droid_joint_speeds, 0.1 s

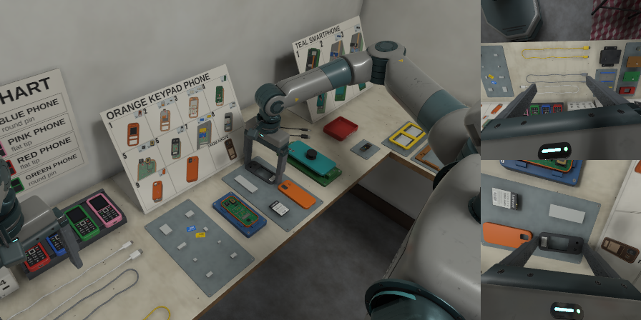R joints 91 45 -103 107 -93 78 -25, 581 -241 819, 0 0 -100, 100 -5 0, 113. L joints 109 62 -96 99 101 -100 37, 576 429 1027, 0 0 -100, 0 100 0, 128. Torso joints 634. Base. Camera 134 476 1616, 44 -59 -67, -78 -63 4

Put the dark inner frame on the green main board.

[0.03, 0.01, 0.01, 0.02, 0.03, 0.03, 0.01, 0.18, 0.00, 0.00, 0.00, 0.00, 0.00, 0.00, 0.00, 0.00, 0.000, 0.000, 0.000, 0.00]
